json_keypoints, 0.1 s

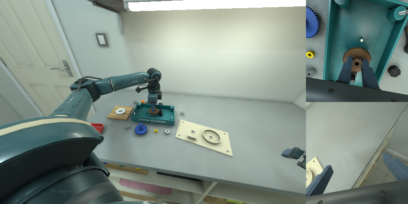R 451 -203 153, 69 -18 -70, -26 -96 -1, 110. L 491 362 62, 1 0 -100, 87 49 1, 21. Base. Head 39 34. Camera 99 55 443, 65 52 -56, 62 -78 0
{"right": {"points": [368.2, -181.6, 237.7, 467.8, -140.1, 154.2, 433.7, -265.6, 152.4]}, "left": {"points": [490.2, 361.8, 181.9, 508.9, 371.8, 62.0, 473.7, 351.8, 61.7]}, "base": [0.0, 0.0, 0.000], "head": [0.673, 0.589]}

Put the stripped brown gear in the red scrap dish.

{"right": {"points": [368.0, -181.6, 237.7, 467.6, -140.1, 154.2, 433.5, -265.6, 152.4]}, "left": {"points": [478.1, 367.1, 222.9, 488.0, 372.4, 102.9, 470.2, 362.3, 102.8]}, "base": [-0.1, 0.0, 0.000], "head": [0.671, 0.588]}
